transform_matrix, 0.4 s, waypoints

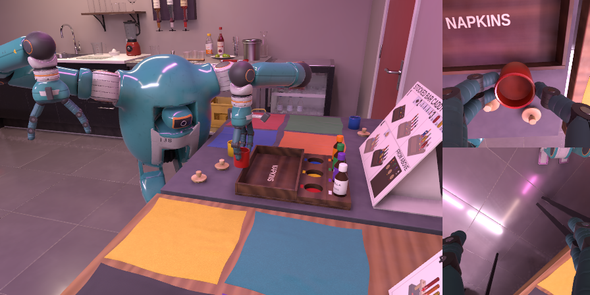R 328 -380 192, 0 0 -100, 0 100 0, 126, tips 0 -75 146, 12 74 147, -12 74 147. L 493 118 101, 0 0 -100, 71 -71 0, 43, tips 0 30 145, 12 -30 146, -12 -30 147. Base. Camera 1298 -259 485, -86 33 -38, 37 93 -2
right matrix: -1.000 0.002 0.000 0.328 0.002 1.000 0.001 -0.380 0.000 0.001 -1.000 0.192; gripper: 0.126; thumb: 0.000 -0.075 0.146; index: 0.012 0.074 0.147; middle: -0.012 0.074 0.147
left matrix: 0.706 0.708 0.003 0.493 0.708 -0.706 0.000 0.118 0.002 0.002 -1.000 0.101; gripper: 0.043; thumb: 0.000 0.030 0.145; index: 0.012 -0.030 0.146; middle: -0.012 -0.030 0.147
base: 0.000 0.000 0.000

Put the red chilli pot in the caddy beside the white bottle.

left matrix: 0.706 0.708 0.004 0.608 0.708 -0.706 0.002 0.226 0.004 0.002 -1.000 0.097; gripper: 0.028; thumb: 0.000 0.017 0.142; index: 0.012 -0.020 0.144; middle: -0.012 -0.019 0.145
